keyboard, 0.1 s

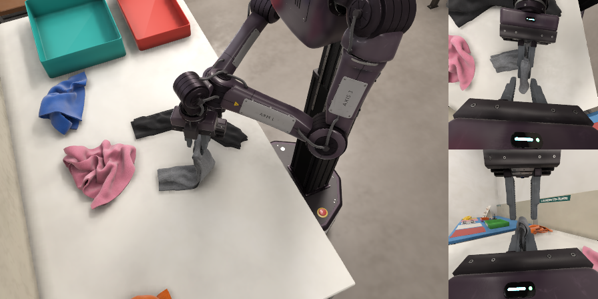R -85 941 612, -20 -18 -96, -98 -6 21, 8. L -88 900 605, -1 100 -4, 98 0 -20, 30. Base. Camera 1919, -1 84 54, 100 2 0

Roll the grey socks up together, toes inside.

R> x1 L> r3 s10 k1
